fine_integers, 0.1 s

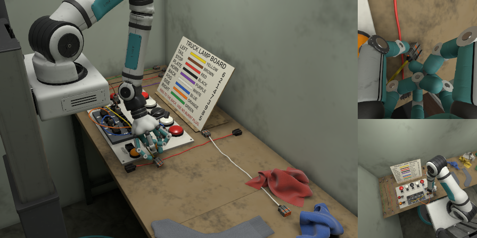R 334 -41 50, 13 -50 -86, -81 -55 20, 28, tips 0 -34 147, 25 -8 108, -4 -5 133, -14 20 146, 20 6 93. Base. Camera -124 -1027 894, 41 73 -54, 87 -49 1
33384,-4086,4950,24106,-11949,4907,2774,0,-3425,14655,2529,-839,10812,-405,-532,13313,-1404,2029,14619,1990,629,9285,0,0,0

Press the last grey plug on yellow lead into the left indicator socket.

33593,-4627,3582,24138,-11972,4937,2741,0,-3429,14654,2552,-809,10885,-397,-528,13312,-1404,2022,14623,1929,660,9380,-4,-6,1
